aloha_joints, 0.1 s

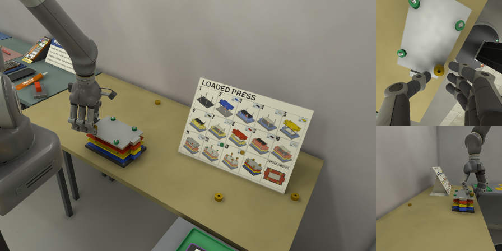R joints -52 39 -44 131 49 39 117, 442 99 125, -1 4 -100, -97 -25 0, 38, tips 0 -32 176, 30 30 178, 0 29 178, -30 29 178. Torso joints 856. Base. Camera -243 -576 794, 75 31 -58, 43 -90 7
[-0.910, 0.679, -0.764, 2.284, 0.859, 0.680, 2.036, 0.25, 0.000, -0.032, 0.176, 0.030, 0.030, 0.178, 0.000, 0.029, 0.178, -0.030, 0.029, 0.178, 0.856, 0.000, 0.000, 0.000]

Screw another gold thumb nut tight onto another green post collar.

[-0.960, 0.633, -0.825, 2.292, 0.775, 0.719, 2.087, 0.25, 0.000, -0.032, 0.176, 0.030, 0.030, 0.178, 0.000, 0.029, 0.179, -0.030, 0.029, 0.178, 0.856, 0.000, 0.000, 0.000]
